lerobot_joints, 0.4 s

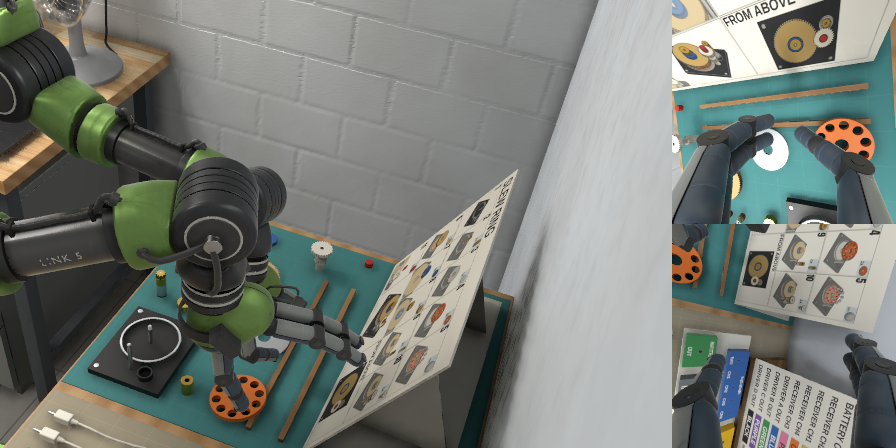R joints -17 19 88 0 -109 0, 640 -48 233, 59 19 -78, 75 23 62, 126, tips 0 -75 146, 12 74 147, -12 74 147. L joints -11 11 75 23 -77 73, 580 127 79, 34 24 -91, -27 -90 -34, 22, tips 0 20 145, 12 -19 146, -12 -18 146. Torso joints 839. Camera 736 -551 854, -11 77 -62, 97 23 11
{"right_j1.pos": -17.1, "right_j2.pos": 19.4, "right_j3.pos": 87.8, "right_j4.pos": 0.2, "right_j5.pos": -108.5, "right_j6.pos": -0.5, "right_grip.pos": 100, "right_thumb_x.pos": 0.0, "right_thumb_y.pos": -74.9, "right_thumb_z.pos": 145.6, "right_index_x.pos": 11.5, "right_index_y.pos": 73.7, "right_index_z.pos": 146.7, "right_middle_x.pos": -11.5, "right_middle_y.pos": 73.7, "right_middle_z.pos": 146.7, "left_j1.pos": -10.7, "left_j2.pos": 11.3, "left_j3.pos": 74.8, "left_j4.pos": 22.5, "left_j5.pos": -77.3, "left_j6.pos": 73.2, "left_grip.pos": 17, "left_thumb_x.pos": 0.0, "left_thumb_y.pos": 20.2, "left_thumb_z.pos": 145.0, "left_index_x.pos": 11.5, "left_index_y.pos": -18.5, "left_index_z.pos": 146.3, "left_middle_x.pos": -11.5, "left_middle_y.pos": -18.5, "left_middle_z.pos": 146.3, "t1.pos": 839.0}

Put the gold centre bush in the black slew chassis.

{"right_j1.pos": -17.1, "right_j2.pos": 19.5, "right_j3.pos": 87.8, "right_j4.pos": 0.2, "right_j5.pos": -108.5, "right_j6.pos": -0.5, "right_grip.pos": 100, "right_thumb_x.pos": 0.0, "right_thumb_y.pos": -74.8, "right_thumb_z.pos": 145.6, "right_index_x.pos": 11.5, "right_index_y.pos": 73.6, "right_index_z.pos": 146.8, "right_middle_x.pos": -11.5, "right_middle_y.pos": 73.6, "right_middle_z.pos": 146.7, "left_j1.pos": -13.2, "left_j2.pos": 6.4, "left_j3.pos": 78.2, "left_j4.pos": 30.6, "left_j5.pos": -71.4, "left_j6.pos": 91.3, "left_grip.pos": 18, "left_thumb_x.pos": 0.0, "left_thumb_y.pos": 20.5, "left_thumb_z.pos": 145.1, "left_index_x.pos": 11.5, "left_index_y.pos": -19.5, "left_index_z.pos": 146.3, "left_middle_x.pos": -11.5, "left_middle_y.pos": -19.5, "left_middle_z.pos": 146.3, "t1.pos": 839.0}
